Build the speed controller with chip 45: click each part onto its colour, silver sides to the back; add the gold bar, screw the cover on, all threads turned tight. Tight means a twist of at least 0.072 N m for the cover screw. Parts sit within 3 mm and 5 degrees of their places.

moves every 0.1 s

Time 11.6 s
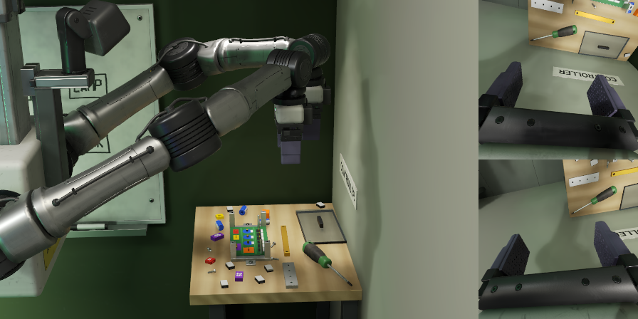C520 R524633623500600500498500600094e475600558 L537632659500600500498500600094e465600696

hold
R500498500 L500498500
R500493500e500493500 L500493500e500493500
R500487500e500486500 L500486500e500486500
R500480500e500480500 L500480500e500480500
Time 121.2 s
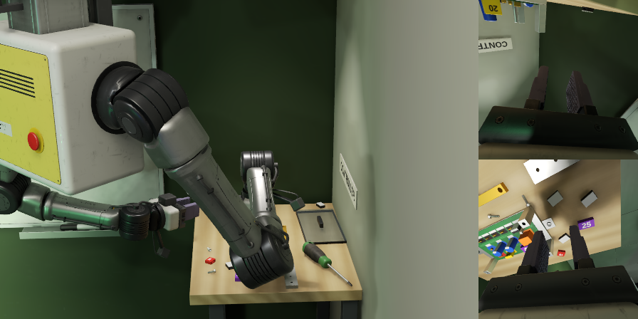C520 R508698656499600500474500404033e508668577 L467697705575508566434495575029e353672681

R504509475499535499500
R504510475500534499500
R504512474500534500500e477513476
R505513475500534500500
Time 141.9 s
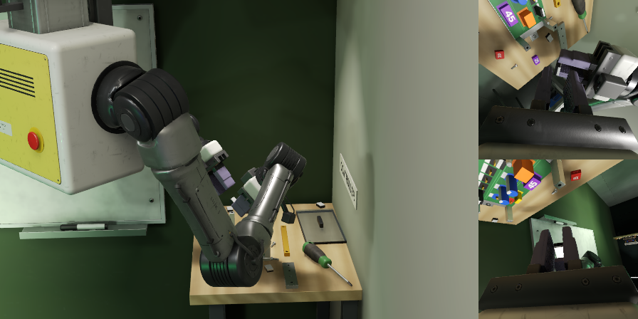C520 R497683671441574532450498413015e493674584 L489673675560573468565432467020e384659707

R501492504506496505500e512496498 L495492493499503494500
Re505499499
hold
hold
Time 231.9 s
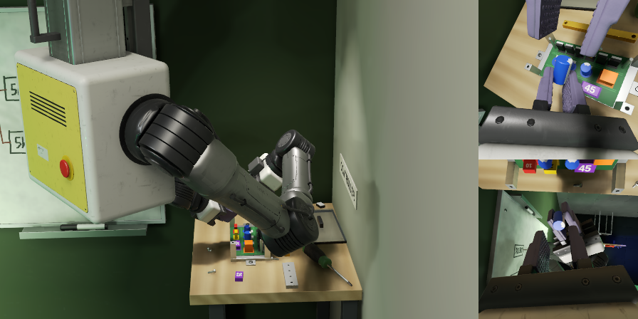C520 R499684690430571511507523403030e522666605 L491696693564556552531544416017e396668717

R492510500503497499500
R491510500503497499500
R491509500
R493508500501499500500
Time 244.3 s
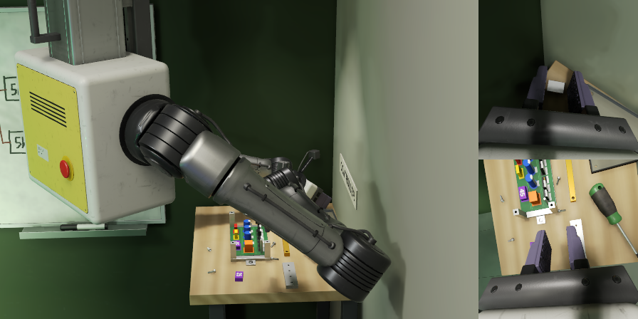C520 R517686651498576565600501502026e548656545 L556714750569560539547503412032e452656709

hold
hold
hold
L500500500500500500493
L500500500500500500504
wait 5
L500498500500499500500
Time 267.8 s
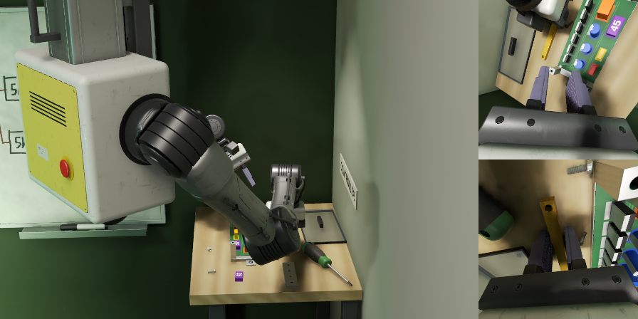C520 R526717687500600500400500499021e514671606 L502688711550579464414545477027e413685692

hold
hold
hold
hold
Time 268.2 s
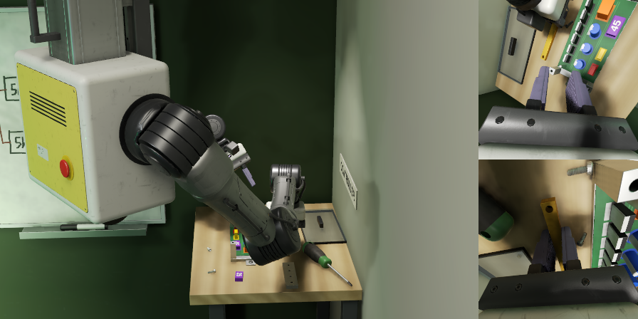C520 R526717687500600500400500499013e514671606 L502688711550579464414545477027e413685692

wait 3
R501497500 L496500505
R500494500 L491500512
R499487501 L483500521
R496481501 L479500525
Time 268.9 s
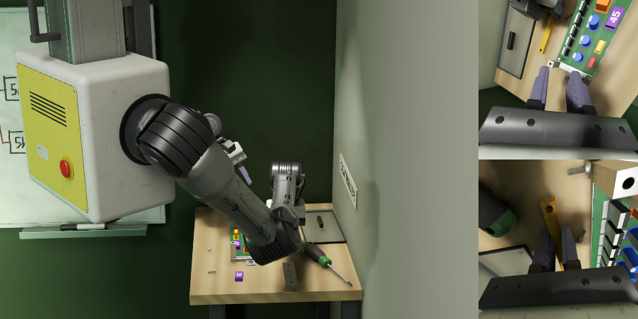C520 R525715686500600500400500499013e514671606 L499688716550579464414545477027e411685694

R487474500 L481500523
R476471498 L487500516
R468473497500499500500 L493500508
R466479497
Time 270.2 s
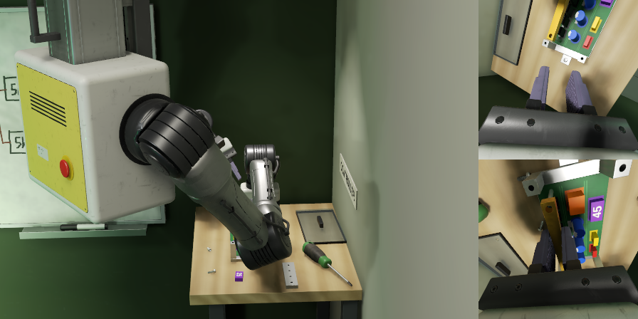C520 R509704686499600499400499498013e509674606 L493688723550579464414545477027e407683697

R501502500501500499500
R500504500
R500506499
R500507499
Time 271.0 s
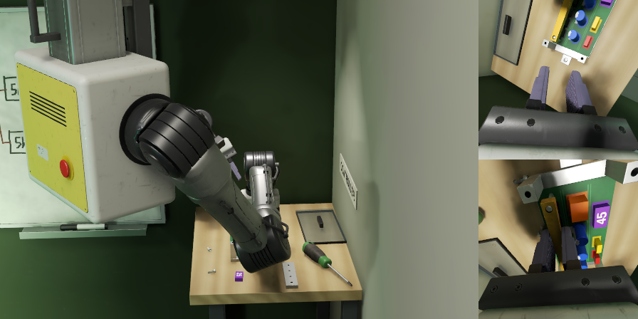C520 R510709685500600500400500498013e509675604 L493688723550579464414545477027e407683697

R501504500
hold
hold
R500503500500500499510
R500503500500500499508
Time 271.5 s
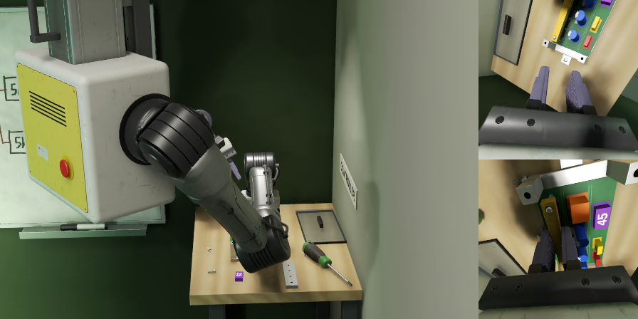C520 R510709685500600500400500497013e509675604 L493688723550579464414545477027e407683697

hold
hold
hold
hold
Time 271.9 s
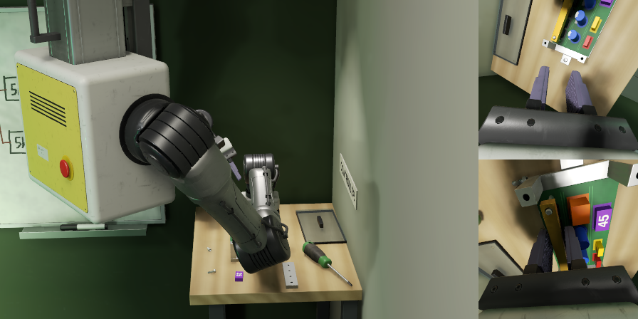C520 R510710685501600500400501497021e509675604 L493688723550579464414545477027e407683697

R500497501
R500495500
R501489500
R501482500500502500500
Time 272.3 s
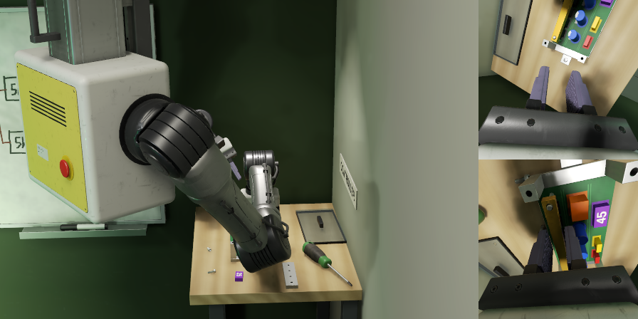C520 R510707685501600500400501498021e509675604 L493688723550579464414545477027e407683697

R504477502500509500500
R507475504500518501500
R510480505500526501504
R512487506500532500500
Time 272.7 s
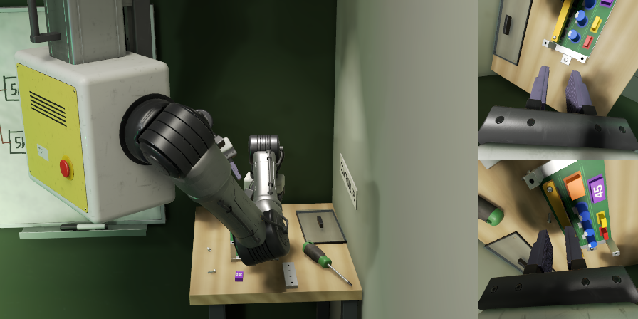C520 R513698687500600500403500526021e508673607 L493688723550579464414545477027e407683697

R514497506500536500500
R514506506500537500500
R514516506500536500500
R513524506500535500500
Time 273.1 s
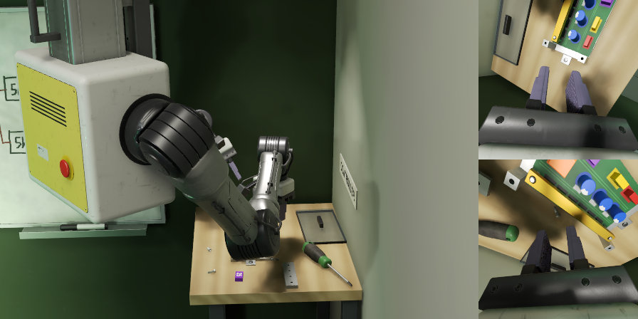C520 R519701689500600500429500571025e504673611 L493688723550579464414545477027e407683697

R512526505500530500500
R509521503500522499500
R505514502500513499500
hold
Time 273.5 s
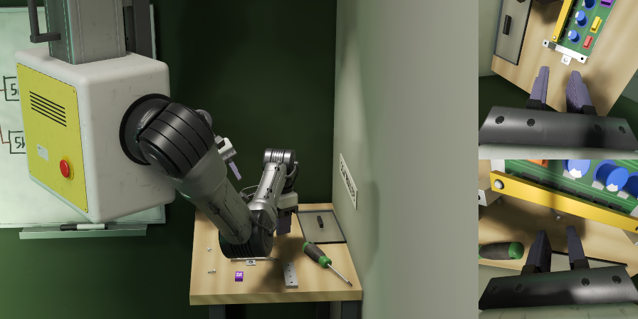C520 R522709691500600500452501588025e501673612 L493688723550579464414545477027e407683697

hold
hold
R501503500
R501508500
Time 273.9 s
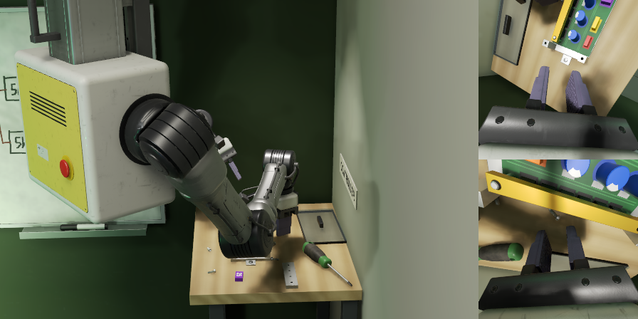C520 R522710691501600500452500588025e501673612 L493688723550579464414545477027e407683697

R500513499
R500516499
R500515499
R500512500
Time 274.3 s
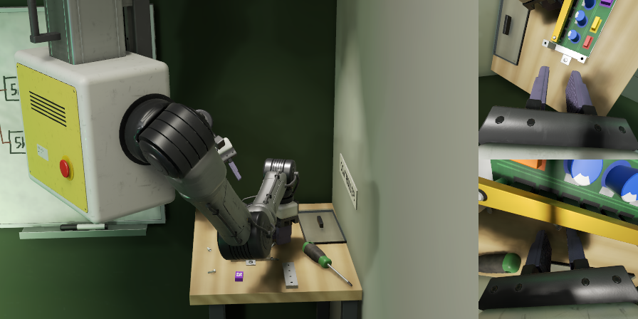C520 R522716690501600500451500587025e500674612 L493688723550579464414545477027e407683697

R500508501
R500505501
hold
hold
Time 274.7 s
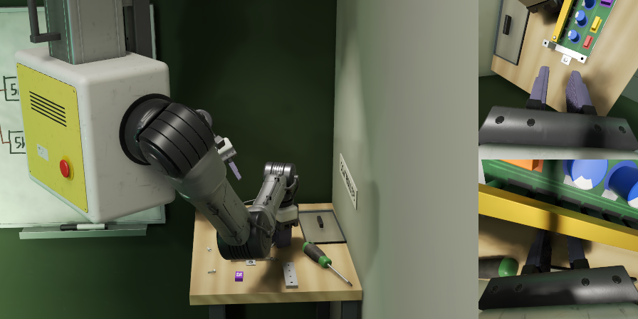C520 R522718691501600500451500587025e500674612 L493688723550579464414545477027e407683697

R500500500501500501475
hold
R500500499500500500500
hold
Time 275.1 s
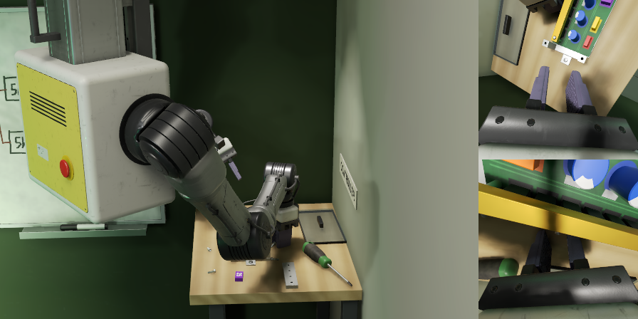C520 R522718690500600500451500587021e500674612 L493688723550579464414545477027e407683697

hold
hold
hold
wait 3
R501498500
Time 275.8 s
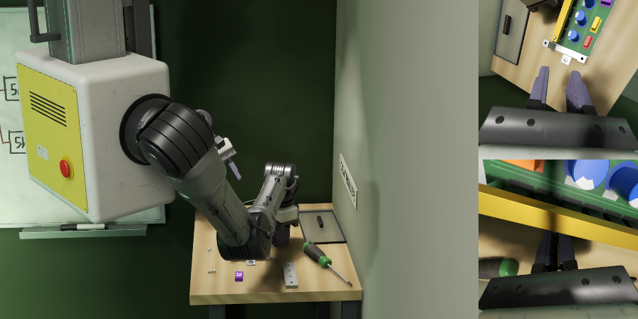C520 R522718690500600500451500587008e500674612 L493688723550579464414545477027e407683697

R503497501
R510496502
R517496502
R519499502
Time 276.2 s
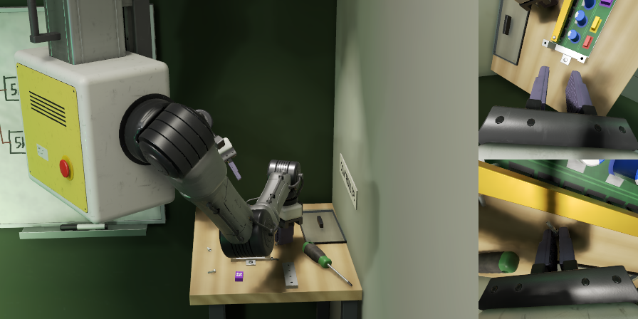C520 R526716691500600500452500587008e502672613 L493688723550579464414545477027e407683697

R516503502
R508504501
R503503500
R500502500
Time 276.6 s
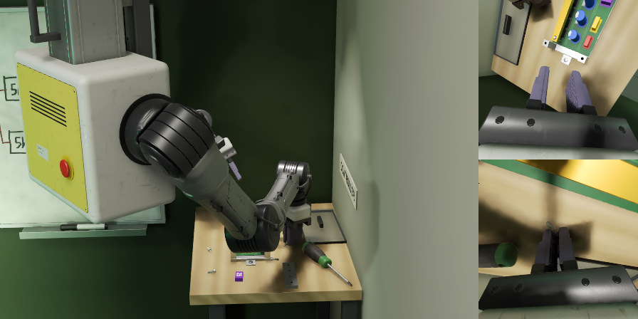C520 R530717691500600500451500587008e504670613 L493688723550579464414545477027e407683697

hold
hold
R500500500500500500513
hold
hold
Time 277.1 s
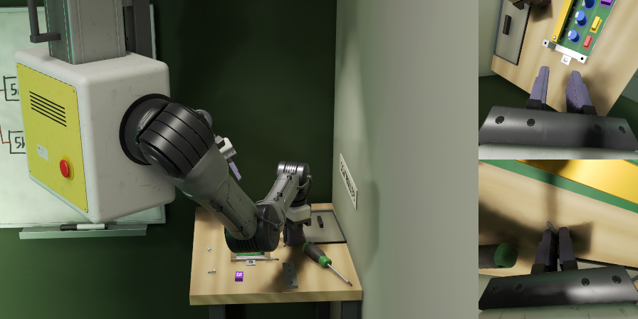C520 R530718691500600500451500587008e504670614 L493688723550579464414545477027e407683697

hold
hold
hold
R500499500 L501500500500499500539
R500496500 L507502499499495501500
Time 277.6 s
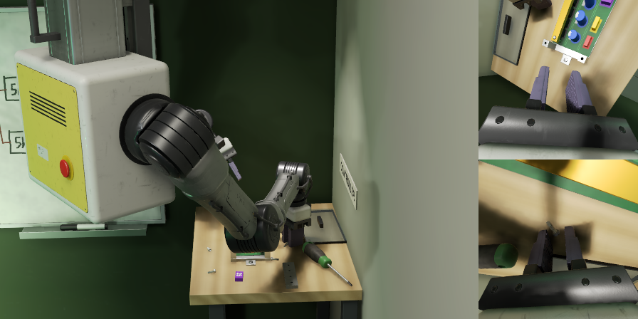C520 R530718691500600500451500587021e504670613 L493688723551579464414545477027e407683697

R500492500501500500500 L514504498497489502500
R503485498507500501500 L526507496494481503500
R507480494514500501500 L536510494491473503500
R512476489523500501500e504524462 L542512492489469503500
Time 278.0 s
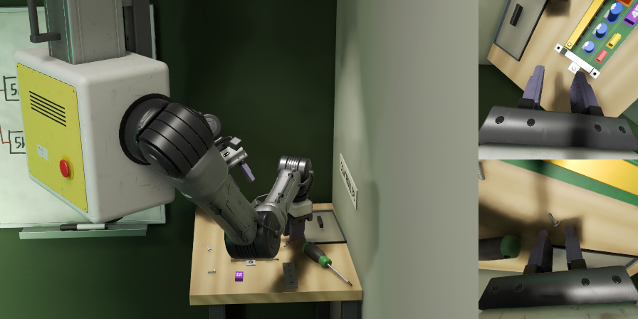C520 R531712691500599510451491587021e504674609 L503691722556578472421539453043e414685692

R514474487530501502500 L544513492488467502500
R515473486533500502500 L544512494488467501500
R515473487533500502500 L543512494488467500500
R512478490526500501500 L543511494487467499500
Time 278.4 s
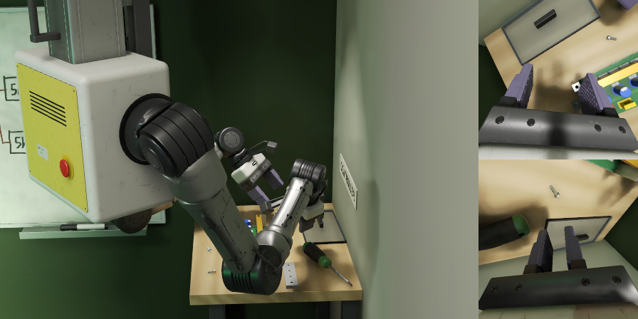C520 R537701685498586552452454575021e503684591 L521696718564576486451525416066e429687679

R509485493518500501500 L544511494486467498500
R504493497510500501500 L543511495486468497500
R502498499 L540510495487471496500
L530509495489478496500
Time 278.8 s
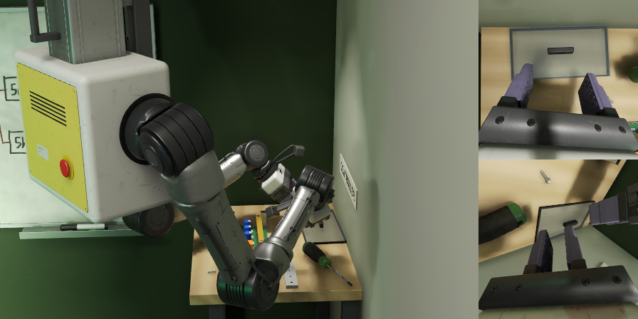C520 R539697683498576565453442566021e501687585 L538700715569572500493507400066e443684666

L520506497493485497500
L509503500497492499500
hold
hold
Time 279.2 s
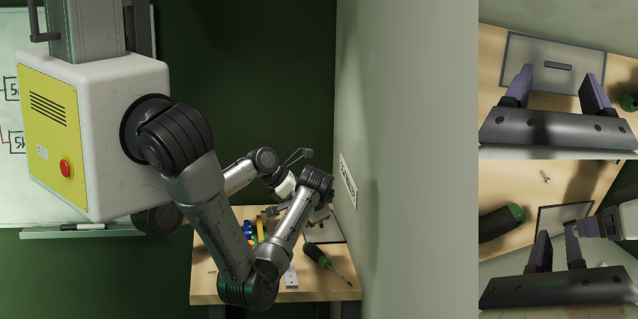C520 R539697683498576565453442566021e501687585 L544702714570571505507500400066e448682662

hold
hold
L503503500
L507506500
L512511500
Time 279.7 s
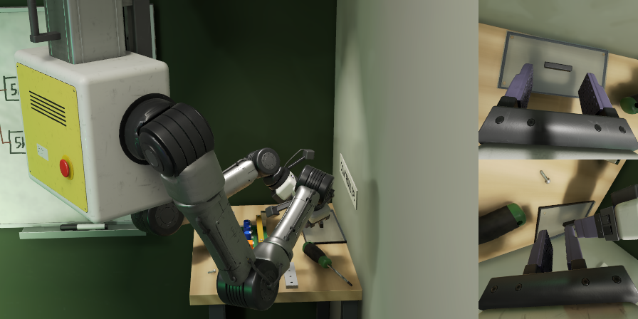C520 R539697683498576565453442566021e501687585 L545703714570571505507500400066e448682662

L515514500
L514514500
L512512501
L510510501
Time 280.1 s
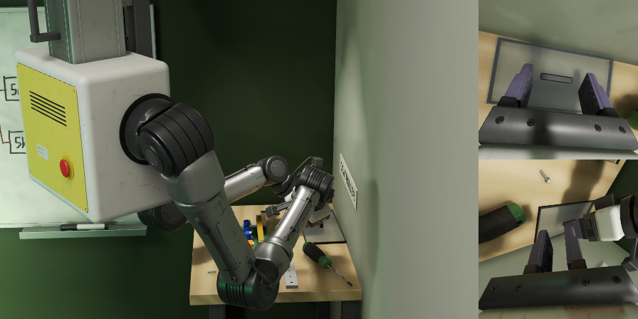C520 R539697683498576565453442566021e501687585 L550709714570571505507500400066e452680664

L509508501500501499500
L506506500
L504504501
Le500500504
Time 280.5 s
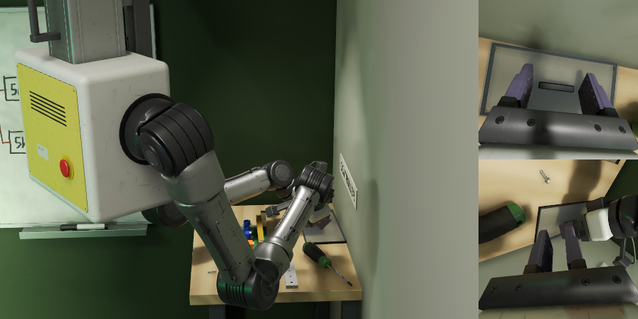C520 R539697683498576565453442566021e501687585 L553711715571570505506500400066e454678665

hold
hold
L500501499500500500460
L500501499500500500460
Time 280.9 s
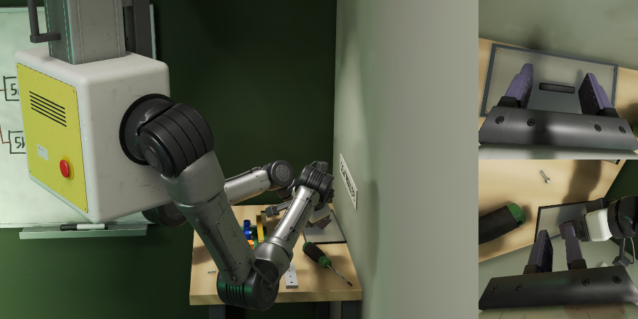C520 R539697683498576565453442566021e501687585 L553711715571570505506500400066e453678666

L500500500500500500460
L500500500500500500460
L500500500500500500460
L500500500500500500490
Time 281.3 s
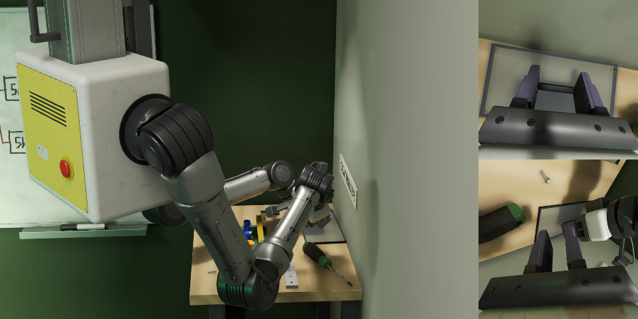C520 R539697683498576565453442566021e501687585 L553712715571570505506500400049e453678666

L500500500500500500490
L500500500500500500490
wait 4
R504500495 L500498500
R509500488 L500494500
R517500479 L499487499
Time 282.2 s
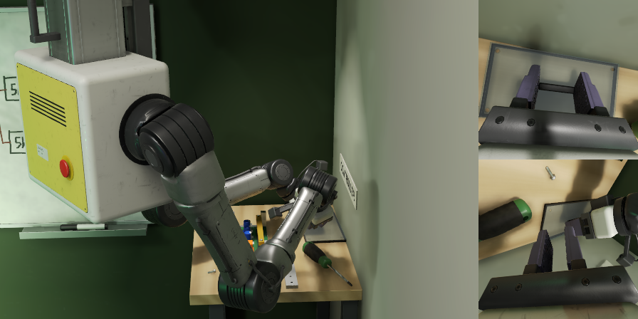C520 R541697680498576565453442566021e502687584 L553710715571570505506500400049e453678666

R521500475 L497482497
R519501477 L487479493
R513501483 L475479488e479515491
R505500492 L462482482e465522490
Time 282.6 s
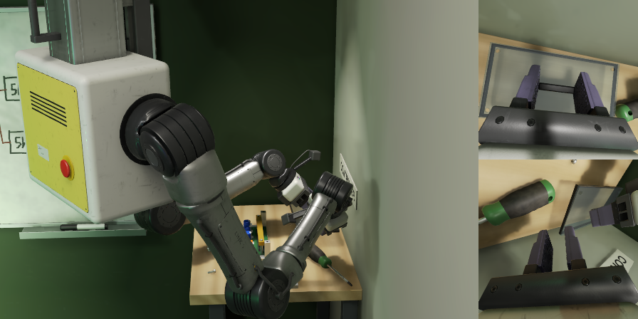C520 R548697671498576565453442566021e506688577 L546702711571570505507501400049e449681662

L453485477500501500500e461523484
L451485474499502500500e462521477
L451486473e463517476
L451486474500502500500
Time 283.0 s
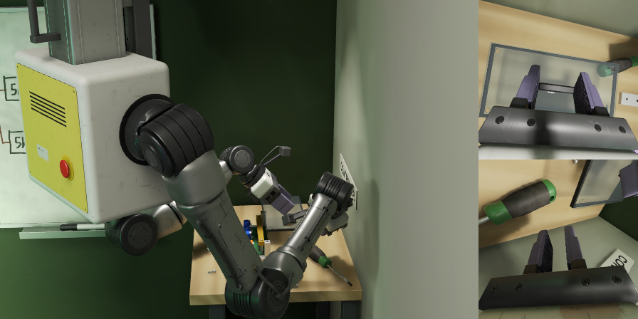C520 R548697671498576565453442566021e506688577 L526695701571570504505500400049e433690655

R500500500 L451486475
L454489477
L460493479499501500500
L473501486
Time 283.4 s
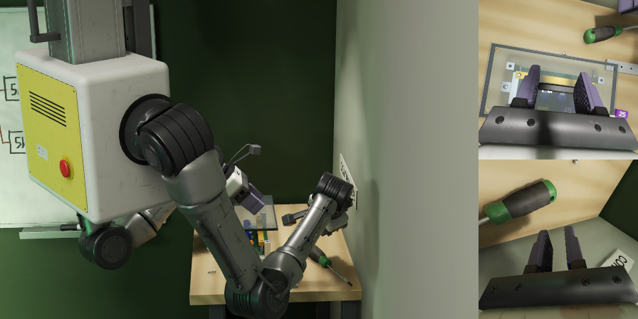C520 R548697671498576565453442566021e506688577 L507691692571570502503500400049e419694645

L485508493e482503494
L495510498
L499508499
hold
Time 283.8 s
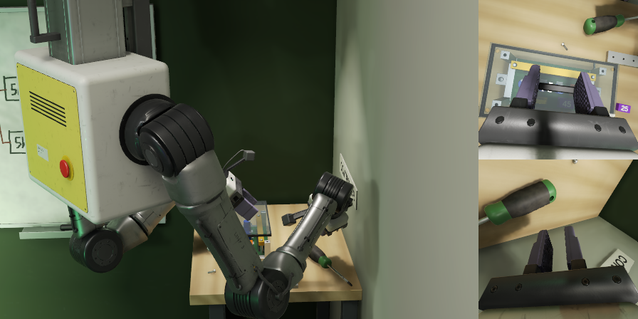C520 R548697671498576565453442566021e506688577 L505695691571570502503500400049e414695643

L500502500
hold
hold
L500501500
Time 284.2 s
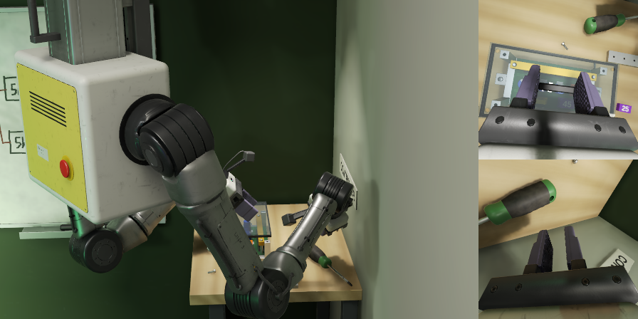C520 R548697671498576565453442566021e506688577 L505695692571570502503500400049e414695643

L500503500
L500505500501501500500
L500506500
L500506500
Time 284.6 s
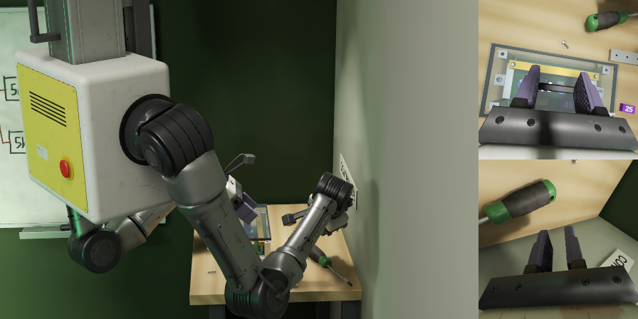C520 R548697671498576565453442566021e506688577 L505697692571570502502501400049e413695643

L500507501
L500507501
L500507501
L500506500
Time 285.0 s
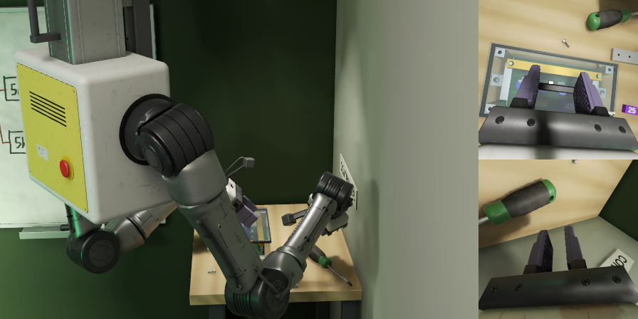C520 R548697671498576565453442566021e506688577 L505700692572569501502499400049e412695642

L500507500
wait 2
L500504499
L500502499
L501502499
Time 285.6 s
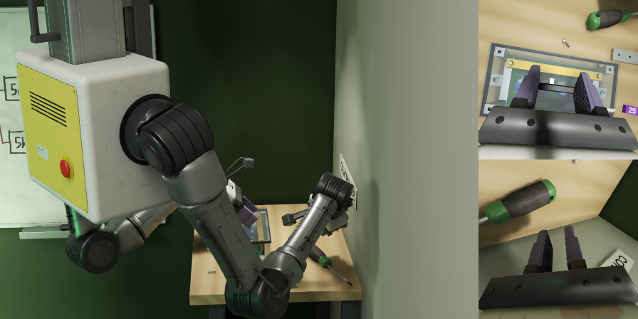C520 R548697671498576565453442566021e506688577 L505700692572569501502499400049e412695642

L501501499
hold
L501499501
L500499502
